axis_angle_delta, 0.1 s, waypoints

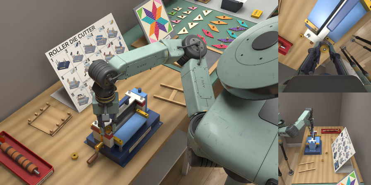R 562 83 177, 0 0 -100, -77 -64 0, 25. Base. Camera 58 608 1022, 42 -60 -68, -81 -58 1

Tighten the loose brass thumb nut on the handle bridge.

position: 0.0 -0.1 0.0; rotation: 0.00 0.00 -1.00 29.5; gripper: 1.2
base: 0.0 0.0 0.0
